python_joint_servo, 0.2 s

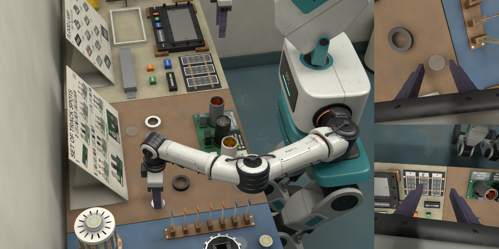R joints 147 78 -111 117 -63 115 -137, 310 -370 267, 0 0 -100, 0 100 0, 66. L joints 97 29 -105 66 -79 81 -150, 583 214 48, 0 -1 -100, 9 100 -1, 61. Torso joints 277. Base. Camera 571 1162 1422, -6 -67 -74, -100 9 0
right.servo_j([2.571, 1.356, -1.940, 2.039, -1.092, 2.010, -2.386])
right.gripper.move(0.066)
left.servo_j([1.685, 0.498, -1.834, 1.145, -1.384, 1.422, -2.610])
left.gripper.move(0.061)
torso.move(0.277)
base.move(0.000, 0.000, 0.000)

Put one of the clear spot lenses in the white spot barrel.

left.servo_j([1.665, 0.497, -1.840, 1.144, -1.401, 1.395, -2.608])
